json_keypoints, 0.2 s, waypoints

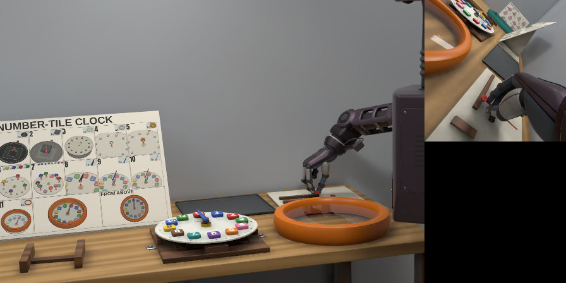R 424 -542 813, 6 4 -100, 84 54 7, 1, tips 13 31 104, 20 45 105, 6 45 105, -8 34 54, -17 33 49. Base. Camera -86 1244 1276, 40 -90 -17, -91 -40 -4
{"arm": {"points": [417.2, -547.2, 932.7, 415.0, -548.1, 812.3, 432.6, -536.7, 813.7], "thumb": [12.7, 31.1, 104.3], "index": [20.4, 45.0, 104.9], "middle": [5.7, 44.6, 105.2], "ring": [-8.0, 33.6, 54.2], "little": [-17.5, 33.3, 48.8]}, "base": [0.0, 0.0, 0.000]}

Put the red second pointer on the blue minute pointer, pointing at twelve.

{"arm": {"points": [417.8, -546.1, 936.0, 416.0, -546.7, 815.6, 432.8, -535.9, 816.9], "thumb": [12.9, 32.4, 103.7], "index": [20.2, 44.5, 104.7], "middle": [5.6, 43.9, 104.9], "ring": [-8.0, 33.7, 54.6], "little": [-17.3, 33.3, 48.7]}, "base": [0.2, 0.2, 0.000]}
